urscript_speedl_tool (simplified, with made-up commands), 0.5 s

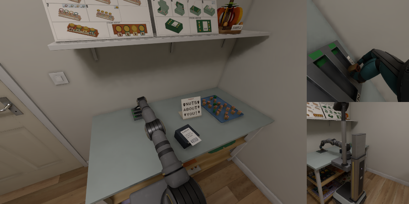R -111 644 747, 12 97 20, -36 -14 92, 11, tips 13 23 104, 13 55 105, 6 38 53. Base. Camera 677, 0 61 79, 100 0 0

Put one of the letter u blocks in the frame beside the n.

speedl(in_tool([0.000, 0.000, 0.000, 0.00, 0.00, 0.00]), a=5)
rq_move(209)
set_thumb([-0.002, -0.021, 0.003])
set_index([-0.003, 0.022, 0.005])
set_middle([0.000, 0.000, 0.000])
set_base([0.000, 0.000, 0.000])
